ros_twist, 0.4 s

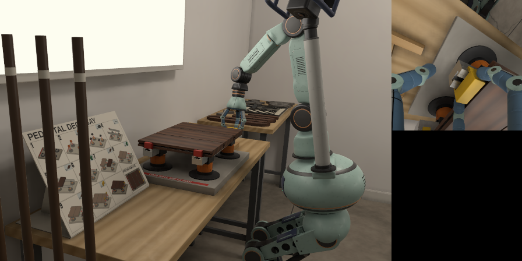R 295 -56 141, 3 18 -98, 2 98 18, 64, tips 0 -42 147, 31 23 146, -31 23 146. Base. Camera -100 1584 499, 33 -92 -22, -94 -34 5

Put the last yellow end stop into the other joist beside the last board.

twist: {linear: {x: 0.000, y: 0.004, z: 0.043}, angular: {x: -0.16, y: 0.02, z: 0.01}}
gripper: {position: 0.064}
thumb: {thumb_x: 0.000, thumb_y: 0.000, thumb_z: 0.000}
index: {index_x: 0.010, index_y: 0.002, index_z: 0.002}
middle: {middle_x: -0.006, middle_y: -0.001, middle_z: 0.001}
cmd_vel: {linear: {x: 0.000, y: 0.000}, angular: {z: 0.000}}
